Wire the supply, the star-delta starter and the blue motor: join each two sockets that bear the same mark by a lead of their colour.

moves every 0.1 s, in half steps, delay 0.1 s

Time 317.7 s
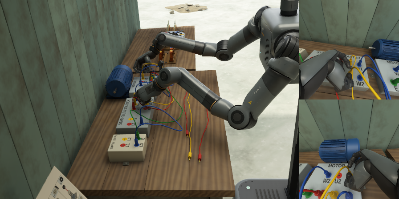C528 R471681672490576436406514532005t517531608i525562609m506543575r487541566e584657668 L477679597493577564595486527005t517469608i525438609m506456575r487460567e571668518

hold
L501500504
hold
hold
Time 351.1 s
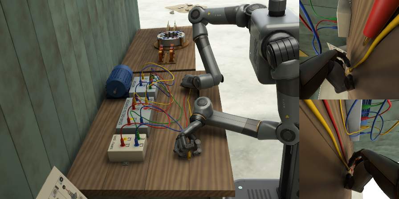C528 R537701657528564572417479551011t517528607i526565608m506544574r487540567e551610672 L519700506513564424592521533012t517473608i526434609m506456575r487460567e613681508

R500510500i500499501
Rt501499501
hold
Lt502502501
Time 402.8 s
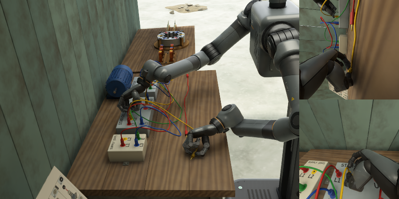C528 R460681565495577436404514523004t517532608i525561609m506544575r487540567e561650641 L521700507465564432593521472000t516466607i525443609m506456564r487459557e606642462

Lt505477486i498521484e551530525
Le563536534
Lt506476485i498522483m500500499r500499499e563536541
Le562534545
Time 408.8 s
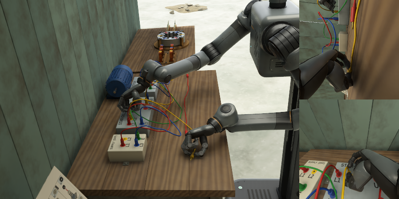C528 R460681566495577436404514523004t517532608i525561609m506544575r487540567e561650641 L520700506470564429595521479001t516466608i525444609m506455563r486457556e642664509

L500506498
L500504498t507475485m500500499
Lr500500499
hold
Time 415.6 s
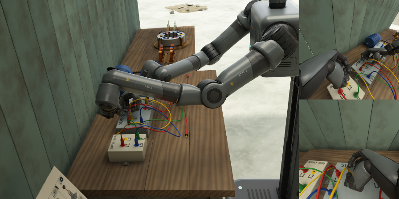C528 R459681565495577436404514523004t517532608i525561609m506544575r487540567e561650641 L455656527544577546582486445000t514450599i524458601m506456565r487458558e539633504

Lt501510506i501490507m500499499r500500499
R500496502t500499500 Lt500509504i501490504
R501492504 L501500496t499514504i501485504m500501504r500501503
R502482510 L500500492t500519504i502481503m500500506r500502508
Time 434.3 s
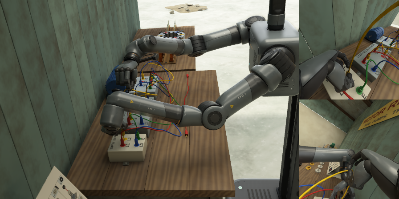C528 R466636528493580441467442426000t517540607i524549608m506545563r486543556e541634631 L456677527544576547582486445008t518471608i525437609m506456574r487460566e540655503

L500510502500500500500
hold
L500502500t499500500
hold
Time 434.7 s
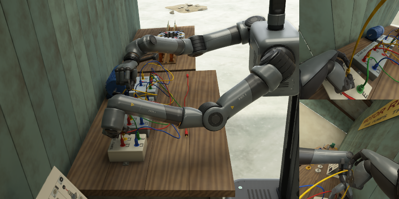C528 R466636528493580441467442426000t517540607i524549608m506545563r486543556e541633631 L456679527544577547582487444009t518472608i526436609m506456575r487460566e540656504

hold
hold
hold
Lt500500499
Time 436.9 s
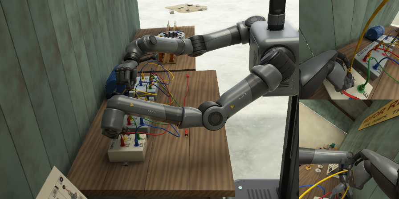C528 R466636528493580441467442426000t517540607i524549608m506545563r486543556e541633631 L456679527544577547582487444003t517468608i525442610m506456575r487460566e540655503

Lt501497498i500505497m500500499r500500499
Lt501493497i499507496m500500497r500500497
Lt501491496i499509495
Lt501491497m500500497r500500497
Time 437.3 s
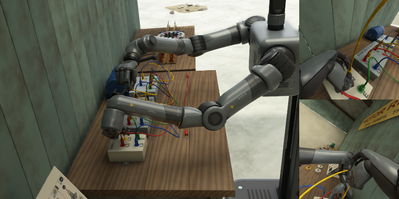C528 R466636528493580441467442426000t517540607i524549608m506545563r486543556e541633631 L456680527544577547582486444002t517468607i525444609m506456573r487460565e540655504

Lm500500497r500500497
Lm500500497r500500497
Lm500500497r500500497
Lm500500497r500500497
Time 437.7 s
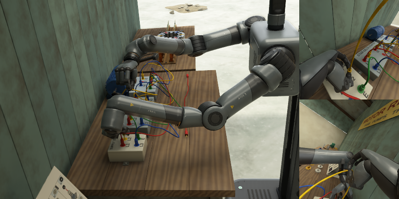C528 R466636528493580441467442426000t517540607i524549608m506545563r486543556e541633631 L456680527544577547582487444001t517467607i525444609m506456569r487460561e540655504

hold
Lm500500497r500499498
hold
hold
Lm500499498r500499499
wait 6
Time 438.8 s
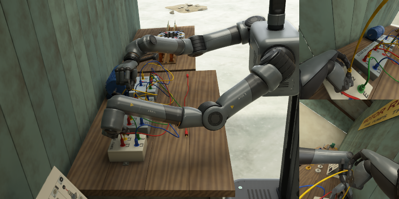C528 R466636528493580441467442426000t517540607i524549608m506545563r486543556e541633631 L456680527544577547582487444001t517467607i525444609m506455563r487458557e540655504

hold
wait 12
R502512508
R501524514
R502528518
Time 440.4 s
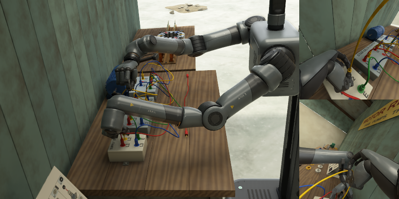C528 R466637528493580441467442425000t517540607i524549608m506545563r486543556e541634631 L456680527544577547582487444001t517467607i525444609m506455563r487458557e540655504

R502526516
R500516510
R501506504
hold
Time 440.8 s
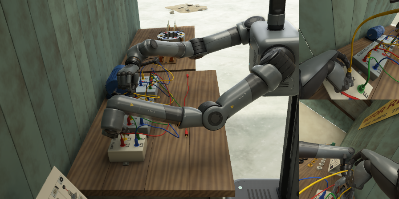C528 R466642531493580440467442426000t517540607i524549608m506545563r486543556e542638634 L456680527544577547582486444001t517467607i525444609m506455563r487458557e540655504

hold
R500500500
L500500502t502487494i499513492m500500501r500499500
L500500508t504480490i499519487
L500500510t505477487i498522483
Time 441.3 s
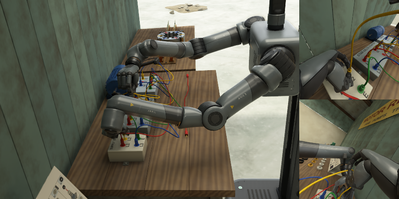C528 R467642531493580441467442426000t517540607i524549608m506545563r486543556e542638634 L456680527544577547582486444001t516467607i525444609m506455564r486458557e540655504

L499500506t506477487i498523482
Lt506477487m500500499
Lt507477487
hold
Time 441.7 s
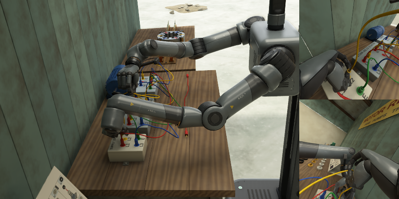C528 R467642531493580441467442426000t517540607i524549608m506545563r486543556e542638634 L455680528544577547582486444000t511464605i525446609m506455564r486457557e540655504

hold
Li498522483r500500499
hold
hold
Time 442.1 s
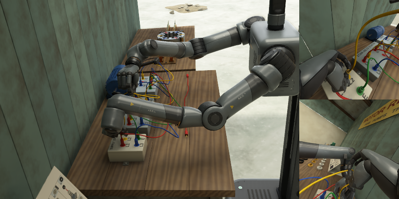C528 R467642531493580441467442426000t517540607i524549608m506545563r486543556e542638634 L455680528544577547582487444000t509463605i524447609m506455563r486457557e540655504

Lt512478488i498522482
hold
hold
hold
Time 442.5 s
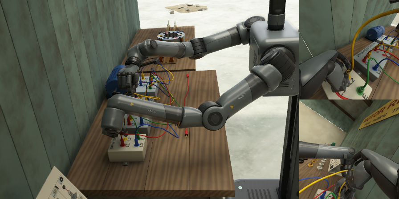C528 R467642531493580441467442426000t517540607i524549608m506545563r486543556e542638634 L455680528544577547582487444000t508463605i524448609m506455563r486457556e540655504

hold
hold
hold
L506502501492500494500
L510502500487500487500
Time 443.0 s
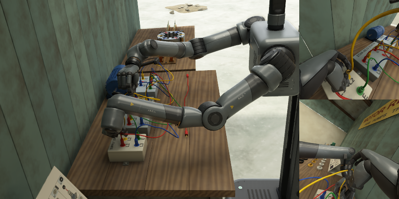C528 R467642531493580441467442426000t517540607i524549608m506545563r486543556e542638634 L456680528545577546582486445000t508463605i524448609m506455563r486457556e540655504

L510500498484500485500
L510500498484500485500
L506500499489500490500
L502500500
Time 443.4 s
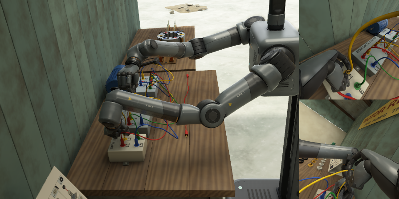C528 R467642531493580441467442426000t517540607i524549608m506545563r486543556e542638634 L458680527553576538580471447000t508463605i524448609m506455563r486457556e538653505

hold
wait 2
L502500500
L502502500
hold
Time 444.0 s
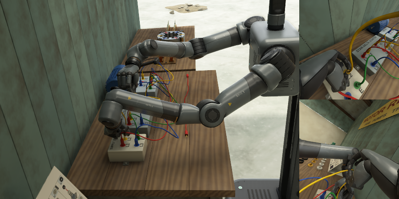C528 R467642531493580441467442426000t517540607i524549608m506545563r486543556e542638634 L458680527553576537580470447000t508463605i524448609m506455563r486457556e538653505

L502502500
L500506500
L499508502
L499508502
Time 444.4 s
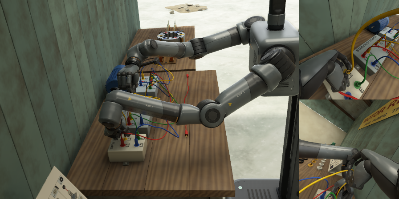C528 R467642531493580441467442426000t517540607i524549608m506545563r486543556e542638634 L458681527553576537580470448000t508463605i524448609m506455563r486457556e538653505

L499508502
hold
L500502500
hold
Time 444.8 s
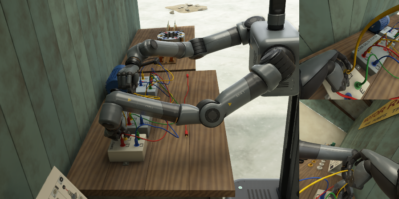C528 R467642531493580441467442426000t517540607i524549608m506545563r486543556e542638634 L458682528553576537580470447000t508463605i524448609m506455563r486457556e538653505

hold
L498500500502500500500
L497500503
L493500506
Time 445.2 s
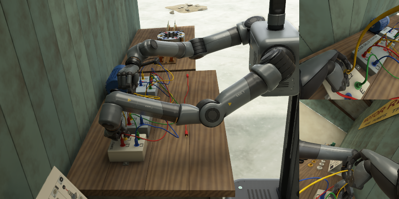C528 R467642531493580441467442426000t517540607i524549608m506545563r486543556e542638634 L458682528553576537580470447000t508463605i524448609m506455563r486457556e538653505

L491500506501500498500
L492502508
L492502508
Lt513477487i498522482
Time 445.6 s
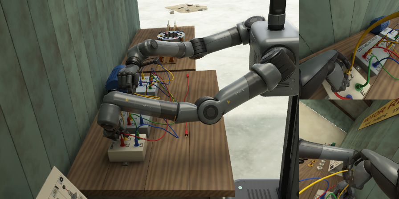C528 R467642531493580441467442425000t517540607i524549608m506545563r486543556e542638634 L457682528554575538579469448000t508463606i524449609m506455563r486457556e537651506

hold
R499500502 L497502505
Lt514475486
hold
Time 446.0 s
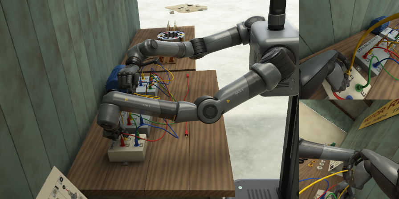C528 R467642531493580441467442425000t517540607i524549608m506545563r486543556e542638634 L456682528554575538579469448000t507464606i524450609m506455563r486457556e536650507

R498502500
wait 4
L497504507
L497508507
L497510507
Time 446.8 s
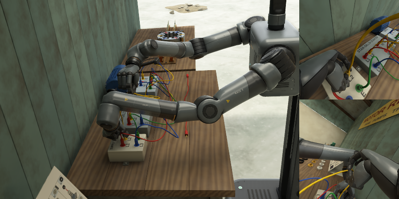C528 R467642531493580441467442425000t517540607i524549608m506545563r486543556e542638634 L456682528554575538579469448000t507464606i524450609m506455563r486457556e536650507

L497512507
L497512507
hold
hold
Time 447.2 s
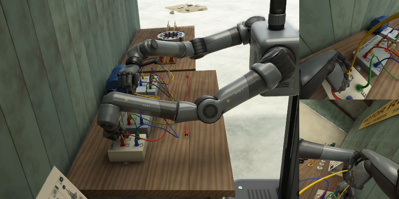C528 R467642531493580441467442425000t517540607i524549608m506545563r486543556e542638634 L456683528554575538579469448000t507464606i524450609m506455563r486457556e536650507

L497508507
hold
hold
hold
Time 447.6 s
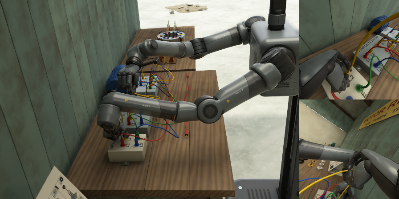C528 R467642531493580441467442425000t517540607i524549608m506545563r486543556e542638634 L456683528554575538579469448000t507464606i524450609m506455563r486457556e536650507

hold
hold
L496508509
L494510512
L494510512
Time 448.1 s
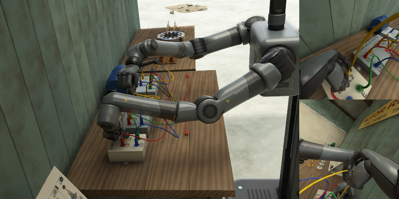C528 R467642531493580441467442425000t517540607i524549608m506545563r486543556e542638634 L456684529554575538579469448000t507464606i524450609m506455563r486457556e536650507

hold
hold
hold
hold
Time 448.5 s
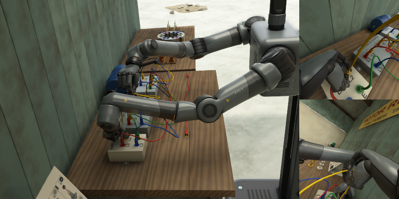C528 R467642531493580441467442425000t517540607i524549608m506545563r486543556e542638634 L456684529554575537579469448000t507465607i524450609m506455563r486457556e536650507

hold
hold
L499502502
L500498500504502501500t512480490i499514488m500501503r500501503
L499490496508502506500t508493497i500500496m500502507r500503506
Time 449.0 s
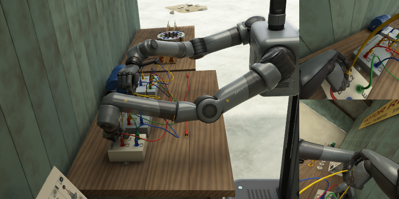C528 R467642531493580441467442425000t517540607i524549608m506545563r486543556e542638634 L456684529554575538579469447000t507464607i524450609m506455563r486457556e536650507

L497482495513500513500t506502500i501490500m500501507r500501506
L497474495517500519500t506504500i501490499m500500506r500502507
R501498498 L500472490517500519500t508505500i501492499m500499506r500500506
L502484491509500510500t508504501i501496500
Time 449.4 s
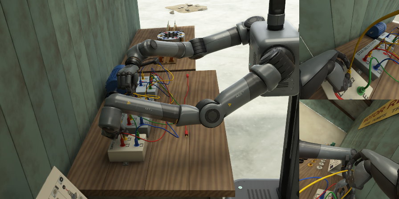C528 R466642532493580441467442426000t517540607i524549608m506545563r486543556e542638634 L455680528546577544581483445002t513467607i525440609m506456571r487460564e538653505

R501500498 L501496496503500503500t505502500i500499500
Lt500500501i500501500
Lt498499500i500502500
R500500502 L500500502
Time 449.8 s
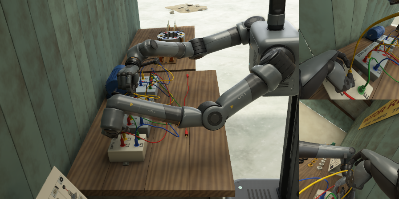C528 R467642531493580441467442426000t517540607i524549608m506545563r486543556e542638634 L455679527544577547582487444006t519470608i525438609m506456575r487459567e539655504

R501500504 L501500504t499499500
Lt499499500
Lt499496500i499504500
L498496500t500496500
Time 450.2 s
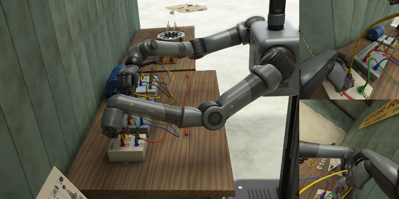C528 R467642531493580441467442426000t517540607i524549608m506545563r486543556e542638634 L455679527544577547582487445005t517469608i525439609m506456575r487459567e540655504

Lt500496500i499505500
Lt500497500i499505500
Lt500497500i499505500
Lt500497500i499505500
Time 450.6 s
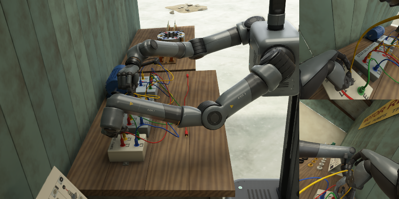C528 R467642531493580441467442426000t517540607i524549608m506545563r486543556e542638634 L455679527544577547582487445000t517464608i525445609m506456575r487459567e539654504

Lt500496500i499505500
Lt501490495i499509495m500500499r500500499
L500504500t504479486i499519485m500500497r500500497
L500510500t507470477i498526475
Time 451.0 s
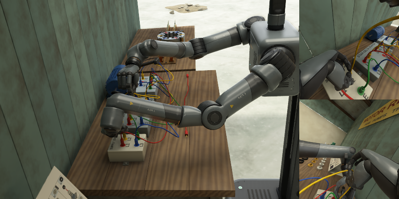C528 R467642531493580441467442426000t517540607i524549608m506545563r486543556e542638634 L455679527544577547582487445000t517464609i524448610m506456575r487459566e539654504

L500518502m500500497r500500497
R498500500 L500528502m500500497r500500497
L502536500m500500497r500500497
L502544500m500500497r500500497
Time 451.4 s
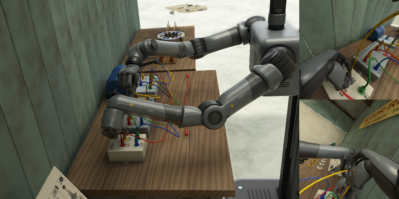C528 R467642532493580441467442426000t517540607i524549608m506545563r486543556e542638634 L455680527543577547582488445000t517463609i524447610m506456570r487459562e539654504

L500546500
L502540501m500500497r500500497
Lt507470478i498526478m500500497
Lt507478485i498523482m500500497r500499498
